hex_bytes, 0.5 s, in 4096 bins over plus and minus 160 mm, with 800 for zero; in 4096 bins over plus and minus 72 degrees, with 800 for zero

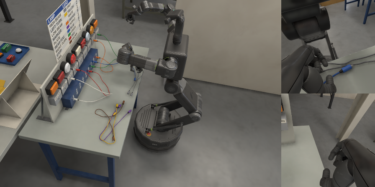R -25 1019 1791, -27 94 -22, -63 0 78, 12, tips 17 28 106, 17 66 108, 6 44 74, -10 40 66, -21 39 59. L 58 1263 1411, -9 89 -45, -98 0 19, 12, tips 17 -28 106, 18 -66 108, 6 -43 74, -10 -40 66, -22 -39 59. Base. Camera 1299, 6 73 68, 100 -8 0

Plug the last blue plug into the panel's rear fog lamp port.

8067FC800800800800E038008008008008008008008008008008008008008008009807DAA158577F8763E13800800800800800800800800800800800800800800800800800800
